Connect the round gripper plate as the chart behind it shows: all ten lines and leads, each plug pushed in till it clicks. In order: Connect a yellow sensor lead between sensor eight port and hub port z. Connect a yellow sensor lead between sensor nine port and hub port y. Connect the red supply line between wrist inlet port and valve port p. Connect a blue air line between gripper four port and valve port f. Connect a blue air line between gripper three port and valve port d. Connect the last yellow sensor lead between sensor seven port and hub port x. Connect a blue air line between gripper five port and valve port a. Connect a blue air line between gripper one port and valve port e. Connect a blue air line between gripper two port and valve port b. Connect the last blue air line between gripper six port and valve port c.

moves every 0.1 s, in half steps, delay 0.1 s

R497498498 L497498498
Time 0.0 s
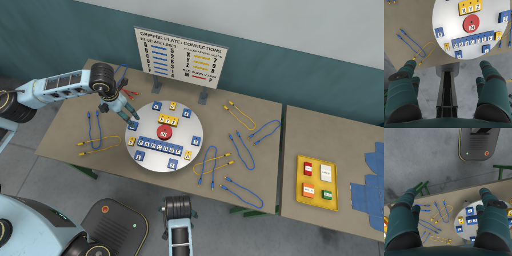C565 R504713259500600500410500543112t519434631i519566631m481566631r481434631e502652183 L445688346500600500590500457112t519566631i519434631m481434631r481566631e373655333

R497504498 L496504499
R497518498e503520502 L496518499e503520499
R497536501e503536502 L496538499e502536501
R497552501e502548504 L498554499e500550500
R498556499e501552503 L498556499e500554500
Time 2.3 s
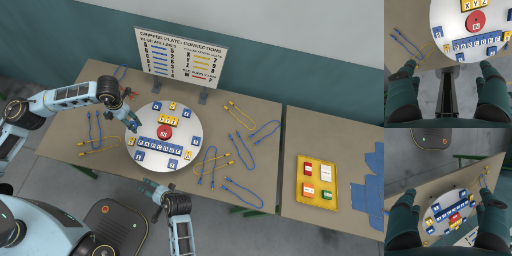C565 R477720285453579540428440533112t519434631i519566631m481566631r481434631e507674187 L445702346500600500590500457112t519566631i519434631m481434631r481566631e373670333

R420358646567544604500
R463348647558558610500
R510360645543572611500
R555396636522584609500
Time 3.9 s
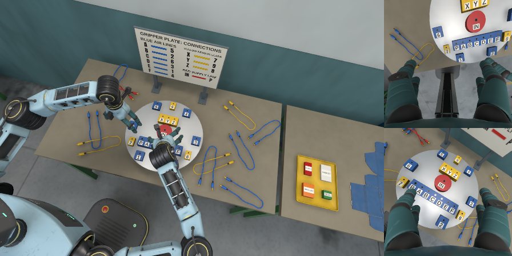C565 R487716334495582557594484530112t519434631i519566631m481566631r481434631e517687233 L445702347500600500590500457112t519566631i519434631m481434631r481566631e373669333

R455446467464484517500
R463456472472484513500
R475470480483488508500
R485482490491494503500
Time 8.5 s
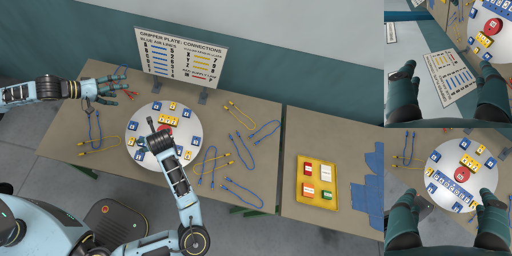C565 R479707328483591538591500541112t519434631i519566631m481566631r481434631e515683240 L433677363572562531446578468112t519566631i519434631m481434631r481566631e325676339

L348548474404418534500
L395562487416416520500
L440574500428418509500
L470578509440424503500
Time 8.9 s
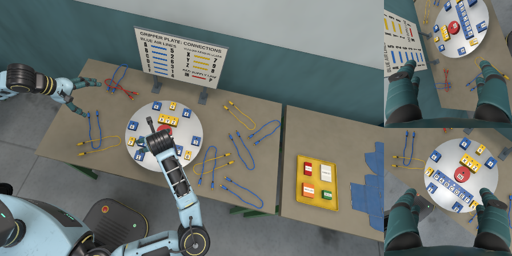C565 R479707327483591538591500541112t519434631i519566631m481566631r481434631e515683240 L412686360550584521463542417112t519566631i519434631m481434631r481566631e318676337

L483576510450432500500
L488570507460440499500
L489562505467448499500e499528502
L492552502472456498500e497526501
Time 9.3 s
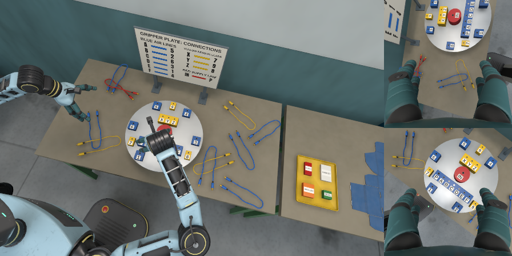C565 R479707328483591538591500541112t519434631i519566631m481566631r481434631e515683240 L409699362543589513502514401112t519566631i519434631m481434631r481566631e317681337

L493540503479464498500e497524501
L494528501486474500500e502516501
L496518499490484500500e502510501
Le500502500
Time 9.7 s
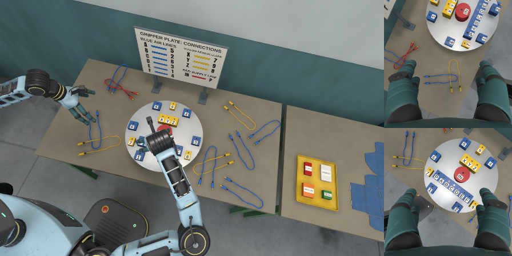C565 R479707328483591538591500541112t519434631i519566631m481566631r481434631e515683240 L408706362541590511522501403112t519566631i519434631m481434631r481566631e316684337

hold
L499500497500498500500
hold
hold
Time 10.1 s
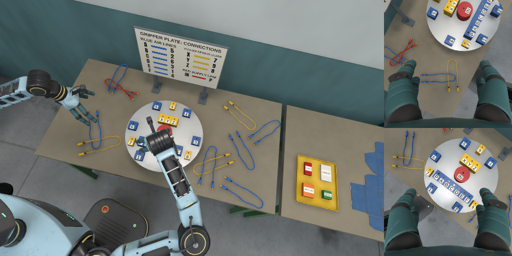C565 R479707328483591538591500541112t519434631i519566631m481566631r481434631e515683240 L407707362541591510525500403112t519566631i519434631m481434631r481566631e316684336

L493514507501514503500t500497500i500504500m500504500r500497500
L486530517498530506500t500488500i500512500m500512500r500488500
L476550528498548511500t500488500i500512500m500512500
L471564536501560513500t500489500i500511500m500511500r500489500
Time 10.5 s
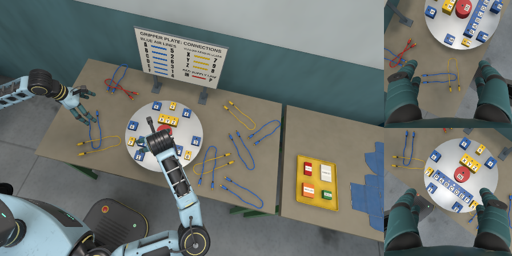C565 R479707328483591538591500541112t519434631i519566631m481566631r481434631e515683240 L406710364540592505514500401102t519559632i519441632m481441632r481560632e316685337

L466574540504568515500t500489500i500511500m500511500r500489500
L464578538506570516500t500489500i500511500m500511500r500489500
L462580537509572516500t500489500i500511500m500511500r500489500
L464580538510572517500t500489500i500511500m500511500r500489500
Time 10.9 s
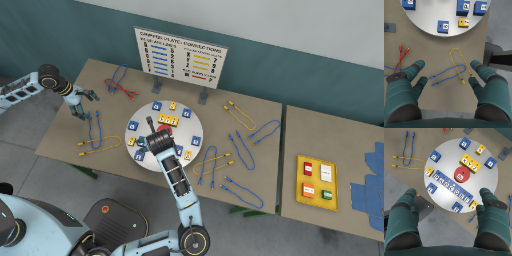C565 R479707328483591538591500541112t519434631i519566631m481566631r481434631e515683240 L400724371531595492474501404075t519545631i519453631m481453631r481547632e319690338

L465578541513570516500t500489500i500511500m500511500r500489500
L467578545513570516500t500489500i500511500m500511500r500489500
L467576548515570517500t500488500i500512500m500512500r500489500
L469576549518570517500t500488500i500512500m500512500r500488500e535506509
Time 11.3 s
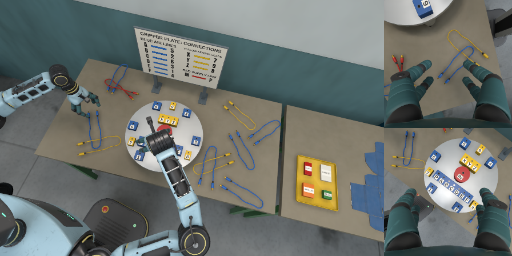C565 R479707328483591538591500541112t519434631i519566631m481566631r481434631e515683240 L394738379517598488435502424050t519532631i519465632m481465632r481535632e325693339

L469578549520570516500t500494500i500511500m500511500r500489500e533510508
L470580552521568515500t500496499i500506499m500506499r500494499e530514506
L471594546518560512500t500498499
L477606538516550508500t500494499i500507498m500507498r500494498
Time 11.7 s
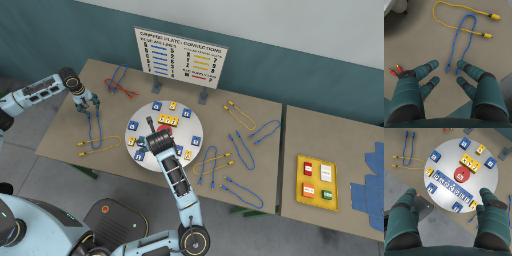C565 R479707328483591538591500541112t519434631i519566631m481566631r481434631e515683240 L388755389503600495408501461030t519523631i519477631m481476631r481524631e329696340

L484604523511532505500t500501500i500501500m500501500r500499500
L493590510t500498499i500505499m500505499r500495499
L498566503t500502501i500499501m500499501r500500501
L501544498
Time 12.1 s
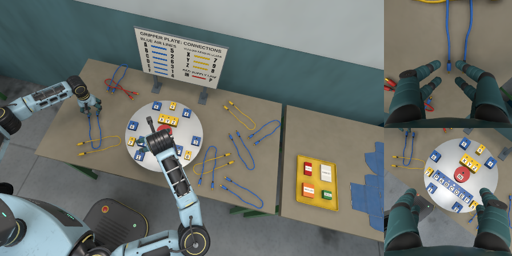C565 R479707328483591538591500541112t519434631i519566631m481566631r481434631e515683240 L386770392500600498403500475025t519521630i519480630m481480630r481521630e333702339

L499522497t500501501
L499508497
Li500499500m500499500
hold
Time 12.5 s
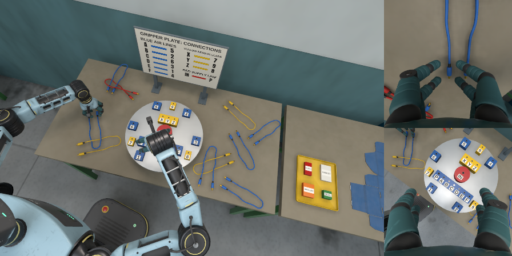C565 R479707328483591538591500541112t519434631i519566631m481566631r481434631e515683240 L386774392500600499403500475027t519522631i519478631m481478631r481522631e333703339

hold
hold
hold
L498496496
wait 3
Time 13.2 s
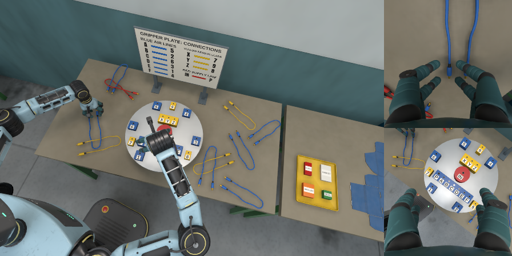C565 R479707328483591538591500541112t519434631i519566631m481566631r481434631e515683240 L386774392500600499403500474028t519522631i519478631m481478631r481522631e333703339

L497518498502500501500
L493538496
L493554496
L493556496
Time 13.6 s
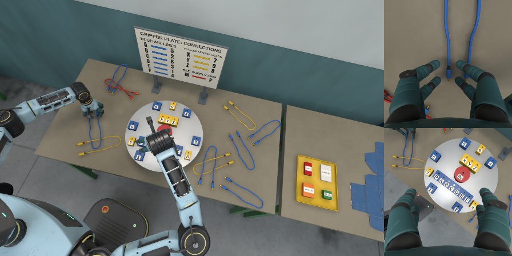C565 R479707328483591538591500541112t519434631i519566631m481566631r481434631e515683240 L385779392500600500403500474028t519522631i519478631m481478631r481522631e333705338

L497548498
L497536498
L499520497
hold
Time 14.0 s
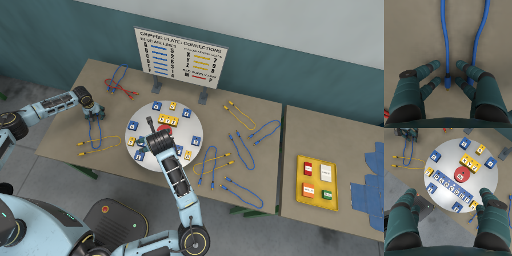C565 R479707327483591539591500541112t519434631i519566631m481566631r481434631e515683240 L385785392500600500403500474027t519522631i519478631m481478631r481522631e335708338

L499512497
hold
hold
Lt500495500i500504500m500505500r500495500
hold
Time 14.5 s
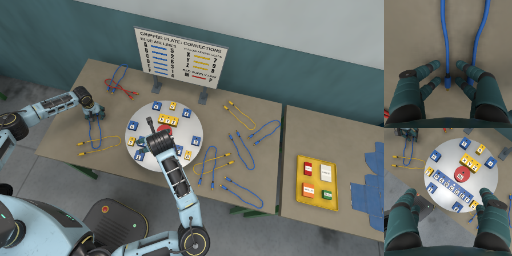C565 R479707327483591538591500541112t519434631i519566631m481566631r481434631e515683240 L385785392500600500403500475027t518522631i519478631m481478631r481522631e336708338

hold
Lt500495500i500504500m500505500r500495500
Lt500495500i500504500r500495500
Lt500495500i500504500m500504500r500495500
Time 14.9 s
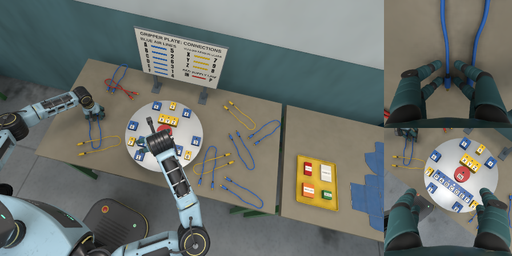C565 R479707327483591538591500541112t519434631i519566631m481566631r481434631e515683240 L385785392499600500403499475019t518517631i519482631m481484631r481517631e336708338

Lt500495500i500504500m500504500r500495500
Lt500495500i500504500m500504500r500495500
Lt500495500i500504500m500504500r500495500
Lt500495500i500504500m500499500r500498500
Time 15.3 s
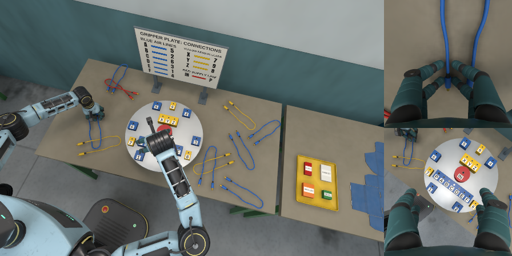C565 R479707327483591538591500541112t519434631i519566631m481566631r481434631e515683240 L385785392499600500403499475009t518512631i519487631m481486631r481514631e336708338

Lt500495500i500504500m500499500r500499500
Lt500495500i500504500
Lt500495500i500504500
Lt500495500i500505500
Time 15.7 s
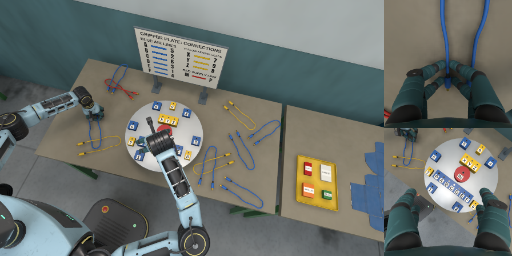C565 R479707327483591538591500541112t519434631i519566631m481566631r481434631e515683240 L385785392500600500403500475003t518509631i519489631m481485631r481514631e336708338

Lt500494500
Li500506500
Lt500493499i500507499
Lt500492497i500510496m500508498r500491497
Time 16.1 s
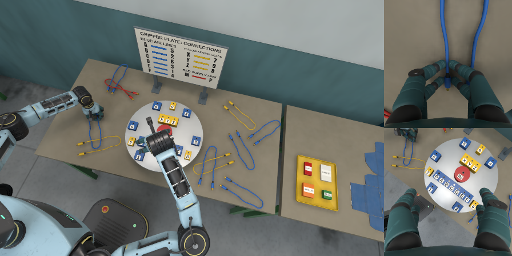C565 R479707327483591539591500541112t519434631i519566631m481566631r481434631e515683240 L385785392500600499403500475002t518508633i519489633m481485631r481514631e336708338

Lt500483491i500523488m500521491r500478490
L499516497503500499500t500475485i500534478m500532482r500468481
Lt500474484i500536476m500533480r500467479
hold
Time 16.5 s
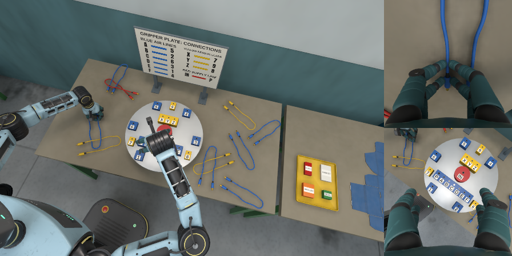C565 R479707327483591538591500541112t519434631i519566631m481566631r481434631e515683240 L385785392500600500403500475001t518508632i519490632m481488631r481510630e336708338

hold
L501502498
L501488498
L501468498e488480504
L499444494e481470506
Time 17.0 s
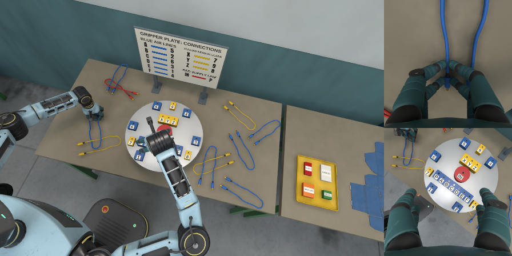C565 R479707328483591538591500541112t519434631i519566631m481566631r481434631e515683240 L385784392500600500403500475001t518508632i519491632m481488631r481510630e334707338

L498418482498498499500
L499404466497498498500
L501396452492498497500
L502396441491498496500
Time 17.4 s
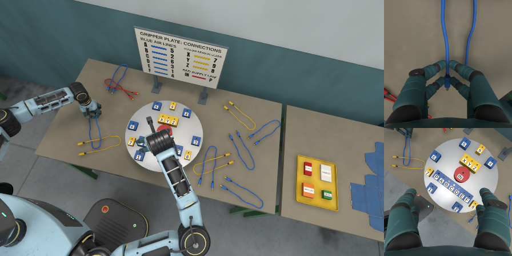C565 R479707327483591538591500541112t519434631i519566631m481566631r481434631e515683240 L385770388501600500403501474001t518508632i519491632m481488631r481510630e327700338

L502398433488498497500
L502398429488498497500
L501398428488498497500e469464496
L502398426486498495500
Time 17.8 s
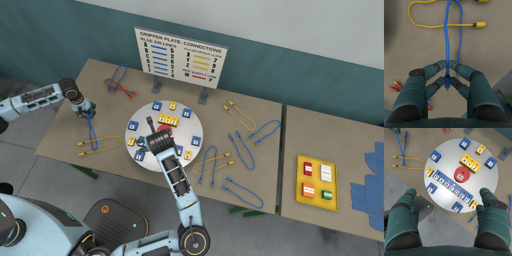C565 R479707328483591538591500541112t519434631i519566631m481566631r481434631e515683240 L386753377503600494404502473001t518508632i519491632m481488631r481510630e319695337

L502400426486498495500
L503400427486498495500
L504398430486494495500
L503398432486488495500
